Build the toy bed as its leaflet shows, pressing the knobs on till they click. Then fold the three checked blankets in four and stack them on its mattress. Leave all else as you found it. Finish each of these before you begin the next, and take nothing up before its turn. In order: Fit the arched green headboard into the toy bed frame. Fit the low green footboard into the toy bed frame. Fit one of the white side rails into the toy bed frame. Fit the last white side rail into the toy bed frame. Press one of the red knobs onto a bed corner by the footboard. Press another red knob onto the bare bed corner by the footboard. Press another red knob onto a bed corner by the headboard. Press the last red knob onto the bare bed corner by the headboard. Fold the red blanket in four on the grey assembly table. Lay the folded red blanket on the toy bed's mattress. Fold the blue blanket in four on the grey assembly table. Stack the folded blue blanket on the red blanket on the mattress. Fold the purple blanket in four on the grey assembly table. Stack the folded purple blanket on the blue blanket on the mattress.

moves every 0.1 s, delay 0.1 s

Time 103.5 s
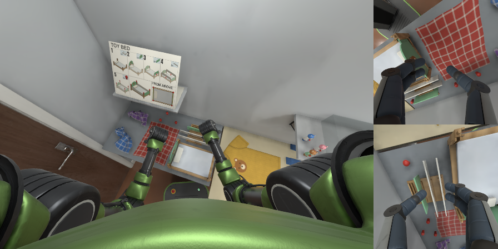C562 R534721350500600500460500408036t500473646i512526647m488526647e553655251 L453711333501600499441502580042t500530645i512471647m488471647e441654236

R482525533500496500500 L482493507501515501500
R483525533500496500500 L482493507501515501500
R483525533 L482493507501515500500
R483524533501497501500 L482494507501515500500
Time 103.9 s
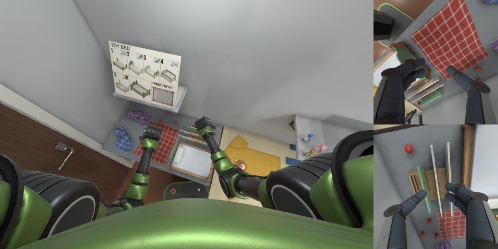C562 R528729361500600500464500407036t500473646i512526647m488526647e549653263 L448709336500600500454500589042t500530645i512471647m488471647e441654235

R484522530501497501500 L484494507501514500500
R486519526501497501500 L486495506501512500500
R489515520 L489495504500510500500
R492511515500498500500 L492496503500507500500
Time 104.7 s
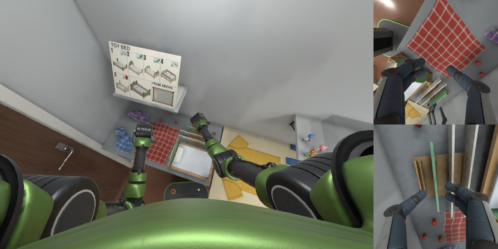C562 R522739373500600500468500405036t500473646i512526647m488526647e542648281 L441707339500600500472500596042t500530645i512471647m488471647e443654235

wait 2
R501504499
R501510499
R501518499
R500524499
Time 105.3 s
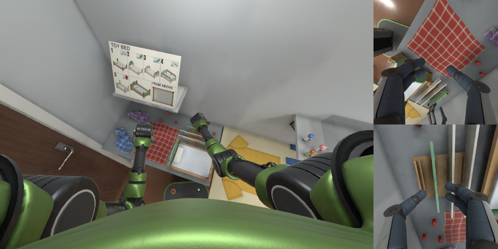C562 R522740373500600500468500405036t500473646i512526647m488526647e542648282 L441707339500600500472500596042t500530645i512471647m488471647e443654235

R501527499
R500527499
R500523499
R500518499
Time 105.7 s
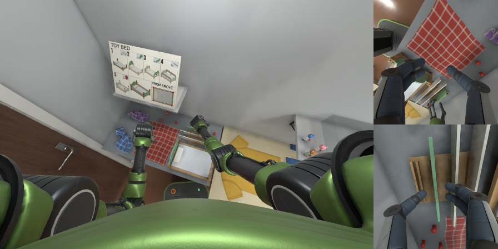C562 R522748373500600500468500405036t500473646i512526647m488526647e540645287 L441707339500600500472500596042t500530645i512471647m488471647e443654235

R500511499
hold
hold
hold
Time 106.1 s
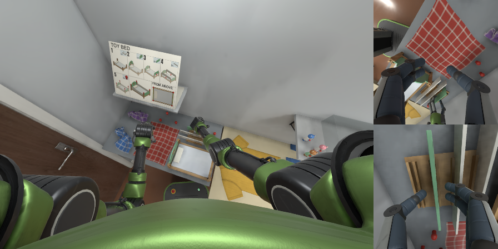C562 R522752373500600500468500405036t500473646i512526647m488526647e538642292 L441707339500600500472500596042t500530645i512471647m488471647e443654235

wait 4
R501498499
hold
hold
hold
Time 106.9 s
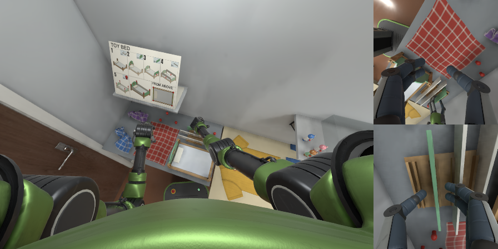C562 R522752373500600500468500405036t500473646i512526647m488526647e538642292 L441707339500600500472500596042t500530645i512471647m488471647e443654235

hold
Rt500506500i500495500m500495500
hold
Ri500495500m500495500
Rt500506500i500495500m500495500
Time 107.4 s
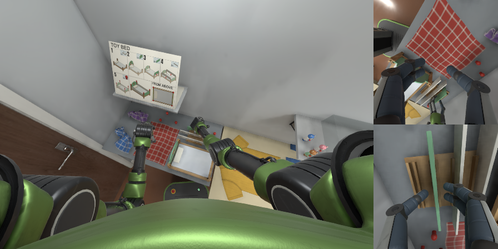C562 R522752373500600500468500405028t500478646i512522647m488522647e538642292 L441707339500600500472500596042t500530645i512471647m488471647e443654235

Rt500506500i500495500m500495500
Rt500506500i500495500m500495500
Rt500506500i500494500m500494500
Rt500506500i500494500m500495500
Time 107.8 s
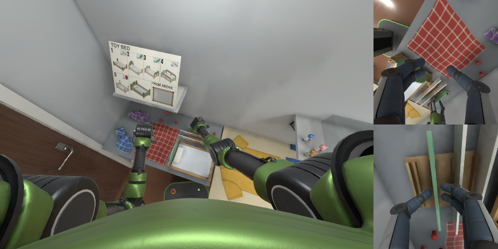C562 R522752373500600500468500405016t500484646i512517647m488517647e538642292 L441707339500600500472500596042t500530645i512471647m488471647e443654235

Rt500506500i500494500m500494500
Rt500506500i500494500m500494500
Rt500506500i500494500m500494500
Rt500501500i500497500m500494500
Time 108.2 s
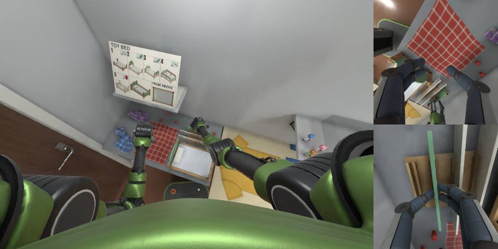C562 R522752373500600500468500405004t500490646i512511647m488511647e538642292 L441707339500600500472500596042t500530645i512471647m488471647e443654235

Rt500508496i500494497m500494497
Rt500516491i500488494m500489494
Rt500522487i500484492m500484492
Rm500484492
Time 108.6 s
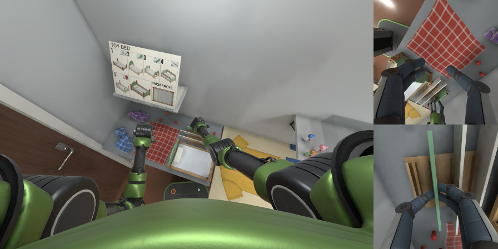C562 R522752373500600500468500405001t500492645i512510647m488510647e538642292 L441707339500600500472500596042t500530645i512471647m488471647e443654235

Rt500520489i500483492
hold
hold
R501494499
R501488499
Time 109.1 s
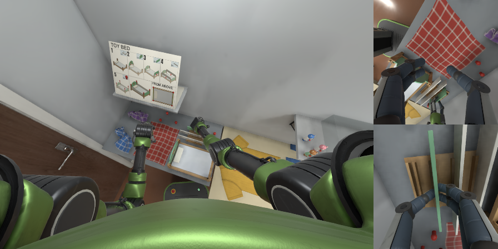C562 R522752373500600500468500405000t500493645i512510647m488510647e538642292 L441707339500600500472500596042t500530645i512471647m488471647e443654235

R501480499
R500473498
R500466497
R500462495
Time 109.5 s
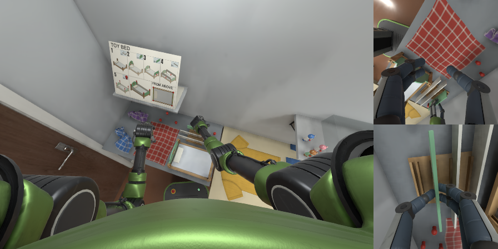C562 R522747373500600500468500405000t500493645i512510647m488510647e540645287 L441707339500600500472500596042t500530645i512471647m488471647e443654235

R501460493
R501460492
R501463492
R500467493
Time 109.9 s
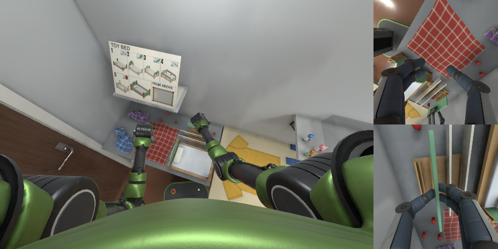C562 R522735372500600500468500405000t500493645i512510647m488510647e543649279 L441707339500600500472500596042t500530645i512471647m488471647e443654235

R500474494
R500480495
hold
Rt500519490m500483492
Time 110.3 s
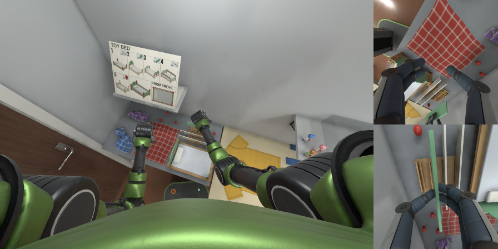C562 R522727370500600500468500405000t500493645i512510647m488510647e544651274 L441707339500600500472500596042t500530645i512471647m488471647e443654235

hold
R500498499
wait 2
R502498494500503500500
R504498487500506500500
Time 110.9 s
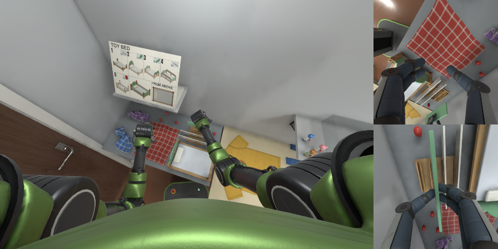C562 R522726370500600500468500405000t500493645i512510647m488510647e545651273 L441707339500600500472500596042t500530645i512471647m488471647e443654235

R507497478500510500500
R509496471500514500500
R511495463499518501500
R512494458499521501500
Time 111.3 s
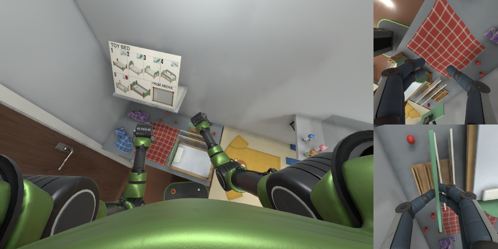C562 R524725364500600500458500409000t500493645i512510647m488510647e546652269 L441707339500600500472500596042t500530645i512471647m488471647e443654235

R513494455499522501500
R513494454499522501500
R514494454498522501500
R514495455498523501500
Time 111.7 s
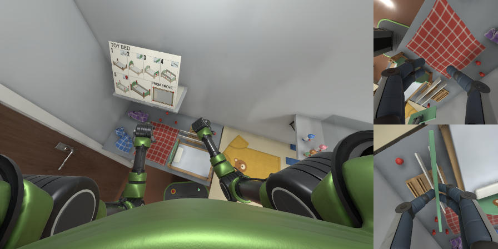C562 R528724350498600499439498421000t500493645i512510647m488510647e549654259 L441707339500600500472500596042t500530645i512471647m488471647e443654235

R514496457498523501500
R513497461499523501500
R512498464499523500500
R512499467499523500500
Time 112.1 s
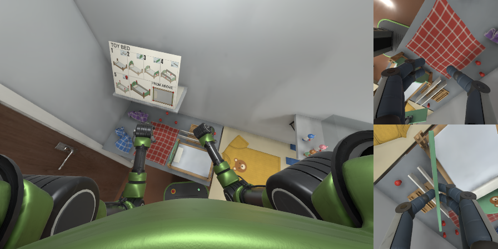C562 R532722338496600498422496438000t500493645i512510647m488510647e553655250 L441707339500600500472500596042t500530645i512471647m488471647e443654236

R512501468498523501500t500518491i500482491
R512501468498522501500
R512501468499522501500
R512500468499522501500
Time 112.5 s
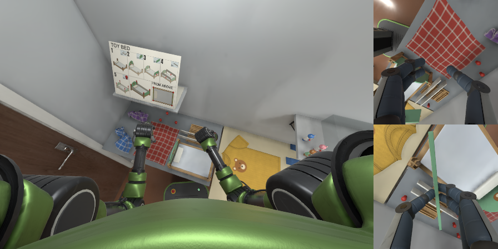C562 R535723328495600498409495459000t500493645i512510647m488510647e555654244 L441707339500600500472500596042t500530645i512471647m488471647e443654236

R512501468499523501500
R512501468499523502500
R511501469499523502500
R511500469500523501500
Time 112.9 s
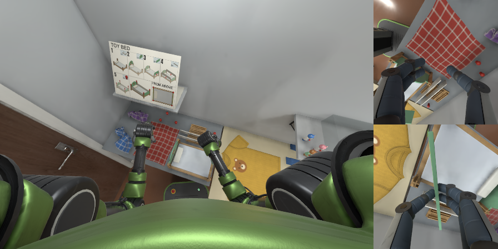C562 R539723319493600499402493482000t500492645i512510647m488510647e558654238 L441707339500600500472500596042t500530645i512471647m488471647e443654236

R511500469500523501500
R512500468500523501500
R512501468500522501500
R512501468500522501500
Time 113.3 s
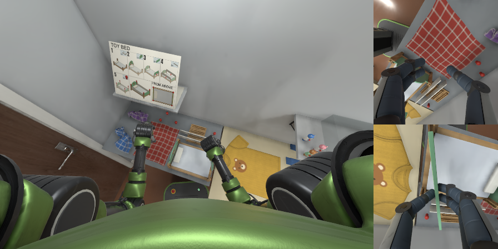C562 R542723309492600501401492506000t500492645i512510647m488510647e560653232 L441707339500600500472500596042t500530645i512471647m488471647e443654236

R510501470499520501500
R509502475500518501500
R506506482500512501500
R504510489500508501500
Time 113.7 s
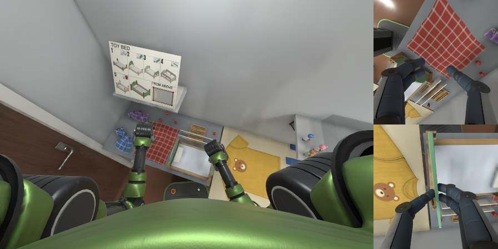C562 R545724301491600503404490527000t500492645i512509647m488510647e562651225 L441707339500600500472500596042t500530645i512471647m488471647e443654236

R502510494
hold
hold
hold
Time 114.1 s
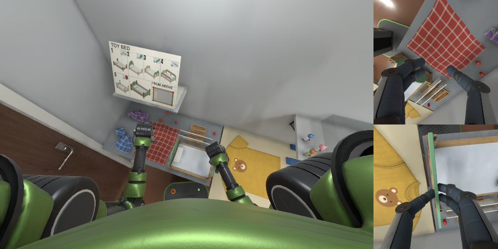C562 R546727299490599503406490531000t500492645i512509647m488510647e562651223 L441707339500600500472500596042t500530645i512471647m488471647e443654236

hold
hold
hold
R499499500
R499500500
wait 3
R500501499
